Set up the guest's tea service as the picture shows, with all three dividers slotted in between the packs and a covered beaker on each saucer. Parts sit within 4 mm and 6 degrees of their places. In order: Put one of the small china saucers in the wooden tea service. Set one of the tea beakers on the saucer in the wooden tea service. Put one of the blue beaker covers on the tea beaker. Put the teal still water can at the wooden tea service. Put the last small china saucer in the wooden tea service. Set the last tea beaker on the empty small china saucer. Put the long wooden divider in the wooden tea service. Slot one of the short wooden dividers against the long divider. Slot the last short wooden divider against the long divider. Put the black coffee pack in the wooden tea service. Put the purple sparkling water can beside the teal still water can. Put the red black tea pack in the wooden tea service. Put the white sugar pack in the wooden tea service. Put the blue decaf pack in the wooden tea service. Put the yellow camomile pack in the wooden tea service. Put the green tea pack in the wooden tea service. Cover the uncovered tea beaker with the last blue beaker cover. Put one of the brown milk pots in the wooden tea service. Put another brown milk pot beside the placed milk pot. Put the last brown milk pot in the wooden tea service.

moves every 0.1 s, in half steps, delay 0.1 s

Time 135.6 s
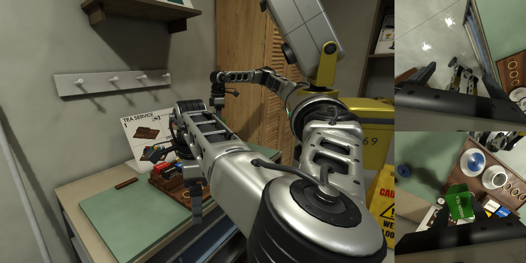C518 R521567488501600500502500400047e586514518 L494577350500600500489500599109e520534283

R386508435500452502500
R386516435500452502500e389496434
R390530438500454502500
R394542439500456502500
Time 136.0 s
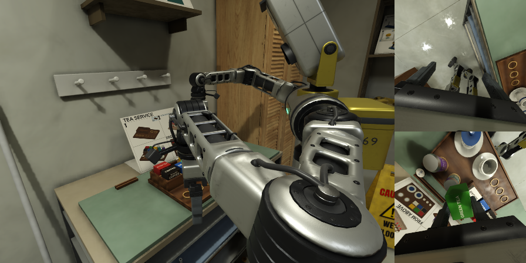C518 R497568473501600500537500407047e561512506 L494577350500600500489500599109e520534283

R399556444500458502500
R406564449500460502500
R430560462502470502500
R456546477502480502500
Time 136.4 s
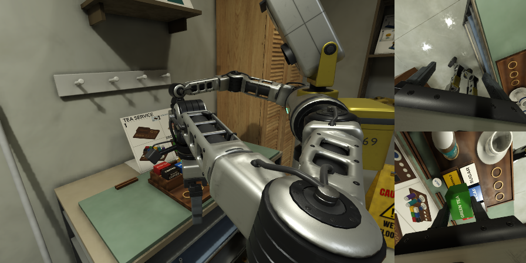C518 R476579461501600499564499423047e542519489 L494577350500600500489500599109e520534283

R479524494
R492508500
hold
hold
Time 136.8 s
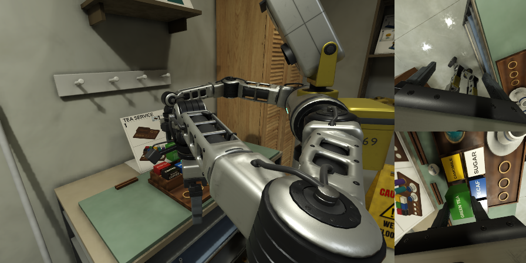C518 R470585457500600500570500429047e537523483 L494577350500600500489500599109e520534283

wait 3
R500500502
hold
R500500502
hold
hold
R500522500
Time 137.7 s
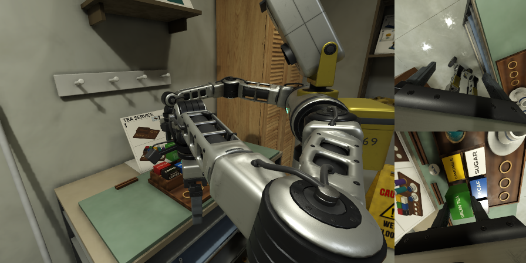C518 R470585458500600500570500429047e537523483 L494577350500600500489500599109e520534283

R500544500
R500554502
R500548502
R498544502
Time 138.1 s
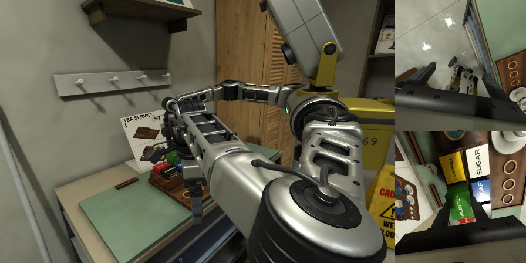C518 R470592458500600500570500429047e536527483 L494577350500600500489500599109e520534283

R498540502
R498536502
R500534502
R500524502
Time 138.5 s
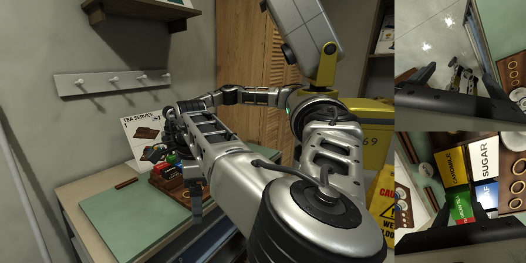C518 R469601458500600500570500429047e536532482 L494577349500600500489499599109e520534283

R500514502
R500506500
hold
hold
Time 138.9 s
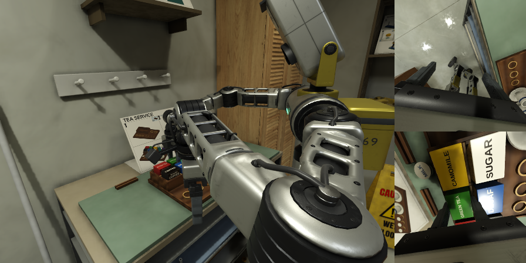C518 R470605458500600500570500429047e536534482 L494577349500600500489499599109e520534283

R500502500500500500505
hold
hold
hold
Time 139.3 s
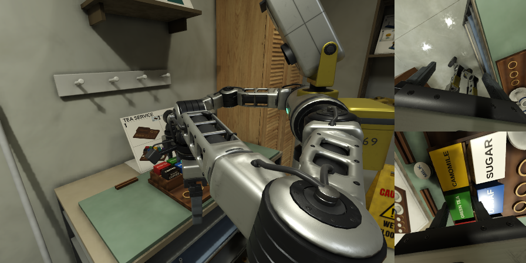C518 R470605458500600500570500429052e536534482 L494577350500600500489500599109e520534283

R500482500
R500454502
R515430519
R542422545500498500500
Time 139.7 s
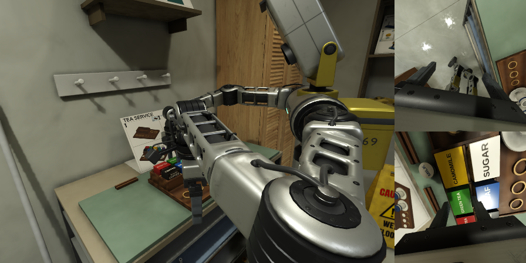C518 R470599458500600500570500429052e536532483 L494577349500600500489499599109e520534283

R566424572e564446582
R581436587e579450587
R588452594500498498490e590468585
R591464599500496498500e595482577
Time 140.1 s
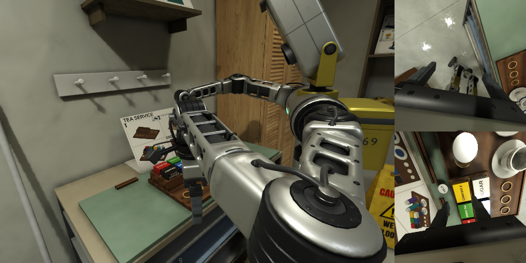C518 R484584474499600500571501429051e548521498 L494577350500600501489499599109e520534283

R592476601
R594486602498496498500
R594496602
R592502601500498498500
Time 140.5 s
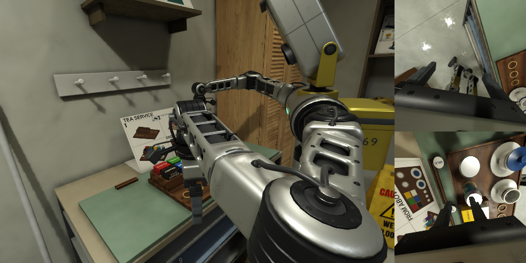C518 R503579495500600500573500432042e570519514 L494577350500600501489499599109e520534283

R592512601500498498500
R591524599500496500500
R589538597
R588550594
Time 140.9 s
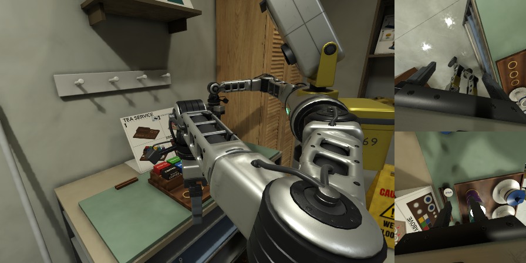C518 R523582517499600499574500433042e592524521 L494577350500600501489499599109e520534283

R584558592502498498500
R582560591
R581562589500498498500
R581562589500498500500
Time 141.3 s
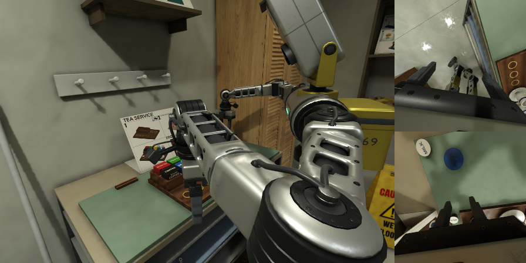C518 R541595536500600500575500434042e610531522 L494577350500600501489499599109e520534283

R571554577500498500488
R554540559
R532524537
R513510515
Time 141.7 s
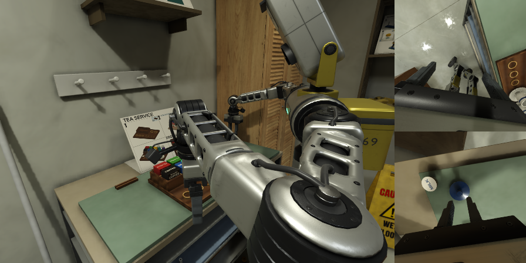C518 R554605551500600499576500435030e618534521 L494577350500600501489499599109e520534283

hold
hold
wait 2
R500500500500498500500
R500502500
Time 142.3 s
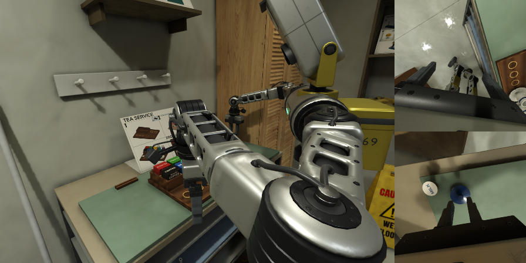C518 R555606552500600500576500435030e618534521 L494577350500600500489500599109e520534283

R498518500
R498536500
R498544500
R500540500
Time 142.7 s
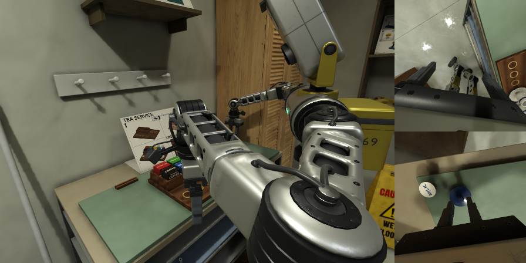C518 R555611552500600500576500435030e617535521 L494577350500600500489499599109e520534283

R500526500
R500514500500500500494
hold
R500502500500500500494
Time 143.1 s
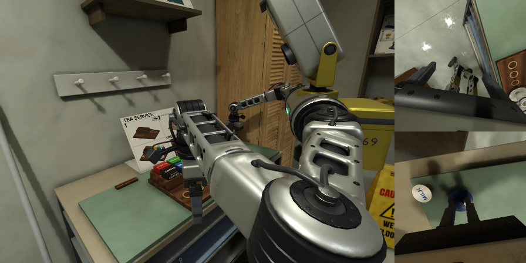C518 R555616552500600500576500435024e615535521 L494577350500600500489499599109e520534283

hold
R500500500500500500494
hold
R500496498
R499474494
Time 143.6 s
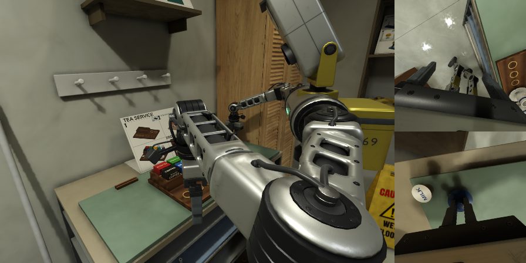C518 R555616552500600500576500435017e615535521 L494577350500600500489499599109e520534283

R493448482500500500494
R483434452
R474430422
R468432402
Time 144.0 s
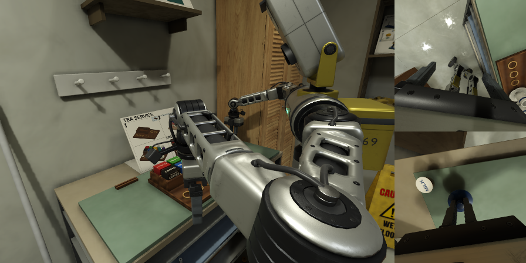C518 R553607547500600500576500435017e618535521 L494577350500600500489500599109e520534283

R466436394
R464438389
R462438389e470480506 Le498500500
R462440389e460472507 Le498500500
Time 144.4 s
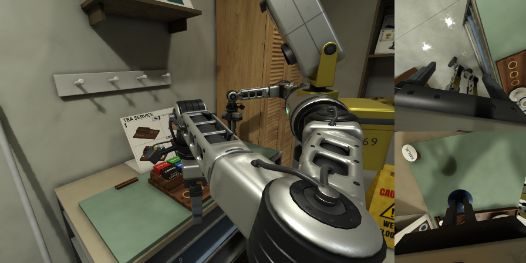C518 R546593525500600500576500435017e618533521 L494577350500600500489500599109e520534283

R462442389e446470506
R463454387e436468504
R462468383 Le498500500
R460492378
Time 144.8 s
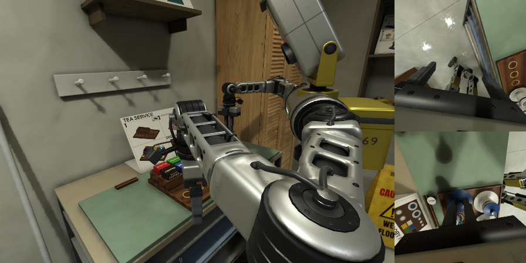C518 R538581501500600500576500435017e607527522 L494577350500600500489500599109e520535283

R458512378
R460532380
R460542382
R461546385
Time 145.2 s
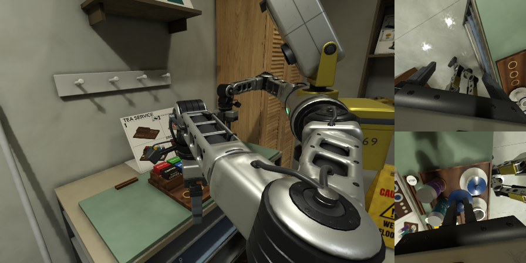C518 R530582476501600501576500435017e586521520 L494577350500600500489500599109e520534283

R462544391e389498452
R470538415
R480532443
R491520472
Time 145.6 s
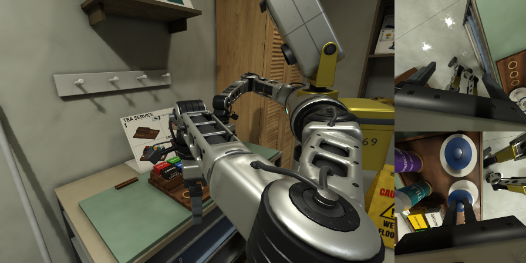C518 R523591454501600501576500436017e564521511 L494577349500600500489500599109e520535283

hold
hold
hold
hold
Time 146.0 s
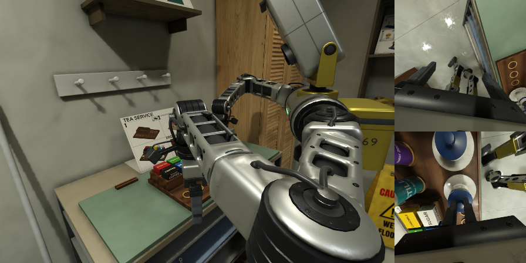C518 R522594450500600500576500435017e561522509 L494577350500600500489499599109e520535283

R500512502
R500524502
R500524502
R500514500
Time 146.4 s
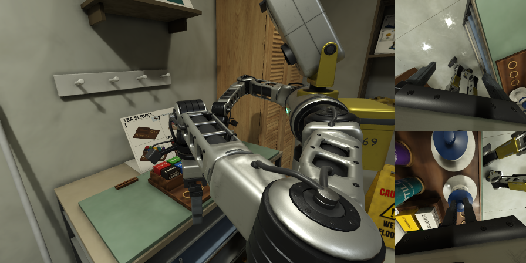C518 R522597451501600500576499435017e560523509 L494577350500600500489499599109e520535283

hold
hold
hold
R500502500500500500512
hold
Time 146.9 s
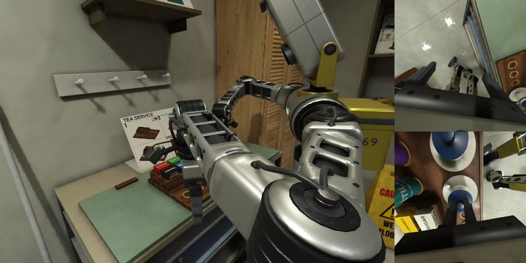C518 R522598451500600500576500435017e560524509 L494577350500600500489499599109e520535283

hold
hold
R500494500
R500472502
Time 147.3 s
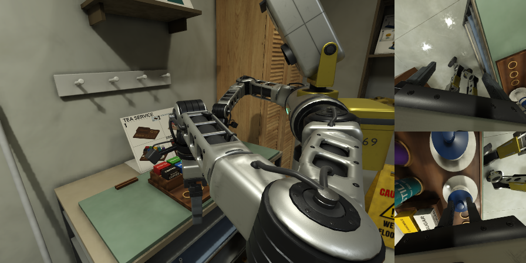C518 R522598451500600500576500435029e560524509 L494577350500600500489500599109e520535283

R502448511500498500500
R510438545500488500500
R519440583500476500500
R525452611500468500500
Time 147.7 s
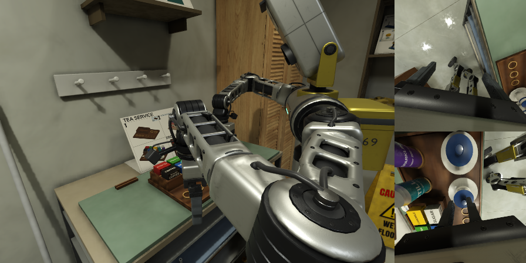C518 R523587457500600500580500440029e565521511 L494577349500600501489499599109e520535283

R529466622500464500509e608504539
R529476626500464500500
R529482626502462498500
R528492628502462498500
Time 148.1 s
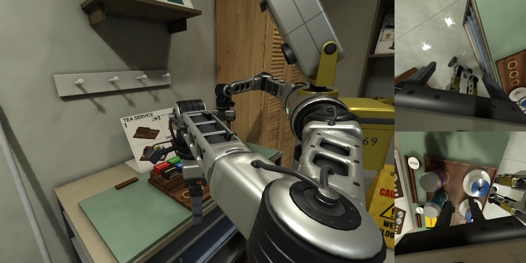C518 R529580483500600499593500462038e588522520 L494577349500600501489499599109e520534283

R528502628502462500500
R529518626500464500500
R527530623500464498500
R525540621502464498500
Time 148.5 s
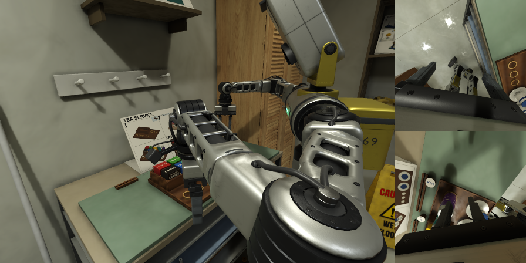C518 R535582509500600499599500488038e605527522 L494577350500600501489499599109e520534283

R526546619502464500500
R528548619502464500500
R525548621502464500500
R526550619502464500500e492500500 Le498500500
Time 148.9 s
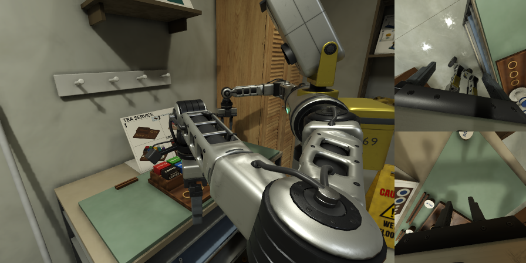C518 R541591535500600500599500514038e611531522 L494577350500600501489499599109e520534283

R524550617502464500500
R524546617502464500500
R523544610500466500510
R515536589502472500500
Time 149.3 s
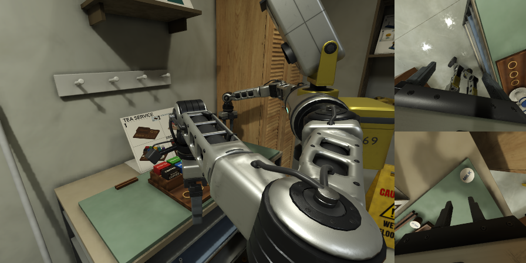C518 R547602560501600499592500539038e608532522 L494577350500600501489499599109e520534283

R508526563502480500500
R502512531
R498504510
hold
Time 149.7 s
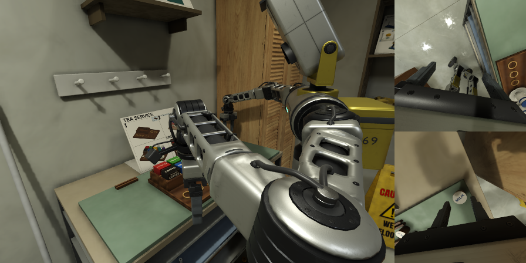C518 R549606571500600500587500549048e599534522 L494577350500600500489499599109e520534283

hold
hold
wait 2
R500500498
hold
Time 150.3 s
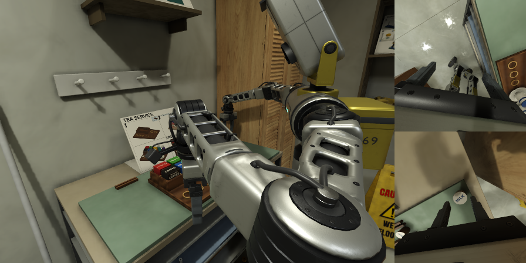C518 R549606571500600500587500549048e599534522 L494577350500600500489499599109e520534283

hold
hold
R500520500
R500540498
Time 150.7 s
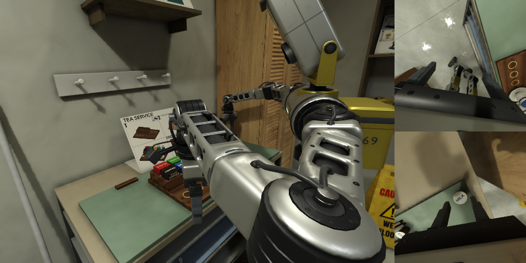C518 R549606571500600500587500549048e599534522 L494577350500600500489499599109e520534283

R500546498500498500500
R500540500500498502497
R500526500
R500514500
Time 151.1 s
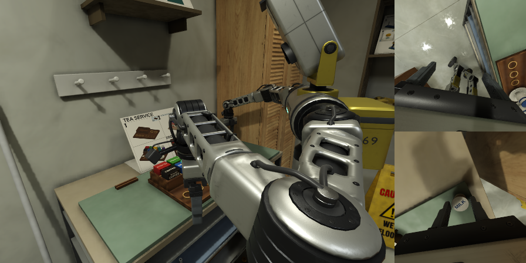C518 R549616571500600500587500550045e597537522 L494577350500600500489499599109e520534283

R498504500500500500497
hold
R500500500500500500497
hold
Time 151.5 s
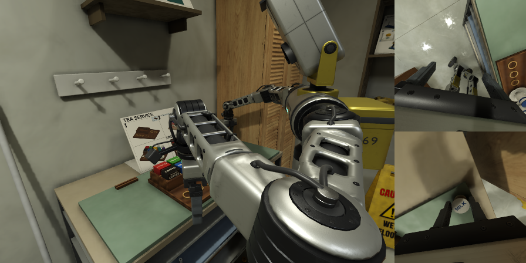C518 R549616571500600500587500550039e597538522 L494577350500600500489499599109e520534283

R502500500500500500497
hold
hold
R498496498
R498472491500502500500
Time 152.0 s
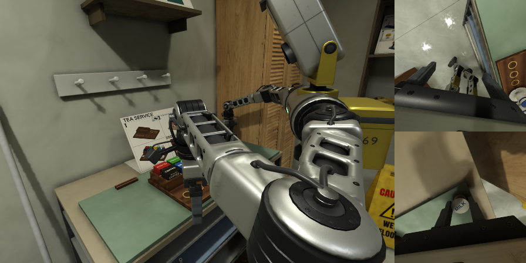C518 R549616571500600500587500550037e597538522 L494577350500600500489499599109e520534283

R494446480500504500500
R484432446500510500500
R472432411500516500500
R466434392500520500500
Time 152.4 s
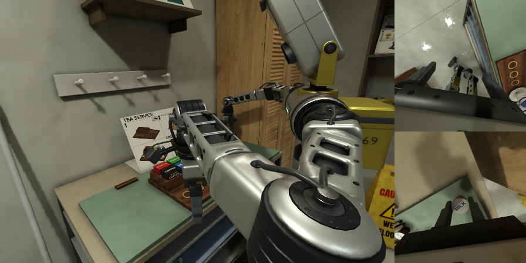C518 R547607565500600500589500547037e603534522 L494577350500600500489500599109e520534283

R463438385500522500500
R464440383498522500500e509482498 Le498500500
R464440383498522500500
R462438383498522500500
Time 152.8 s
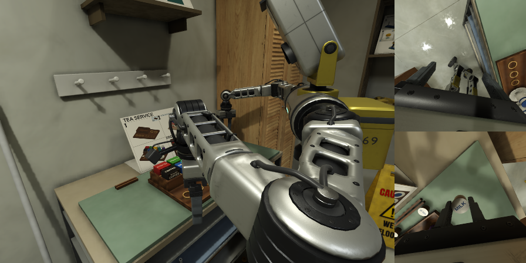C518 R540594542500600501594500533037e609531522 L494577350500600500489500599109e520534283

R462440381498522498500
R462446379498522500500
R461454376498522500500e447472498
R459466374498522500500e436464494
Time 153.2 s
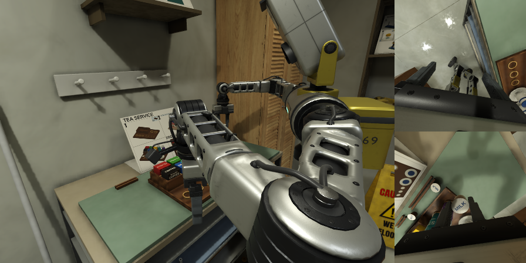C518 R532581517500600501599500517037e604527522 L494577350500600500489500599109e520534283

R460480372498522500500 Le498498500
R460496370498524500500
R460508370498524500500
R460518370500524500500
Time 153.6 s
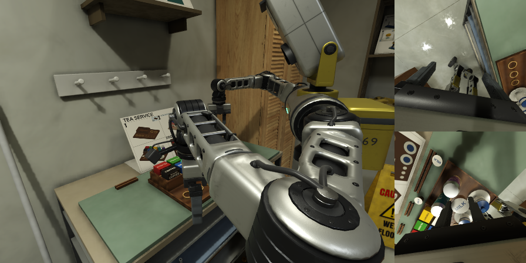C518 R524576490500600501600500501037e589520520 L494577350500600500489500599109e520534283

R460524372500524500500
R460530372498524502500
R459534374498524502500e396496439
R462548381498522502500e401502432
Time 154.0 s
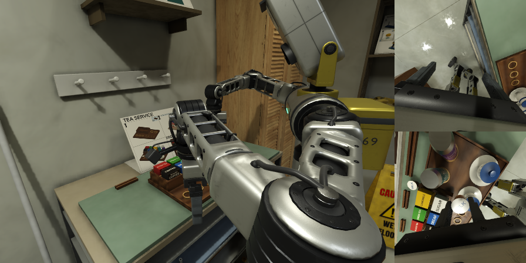C518 R515581462501600501599500484037e567518512 L494577349500600500489500599109e520534283

R466566392498520502500
R472590413500518502500
R478604435500514500500
R484592458498508500500
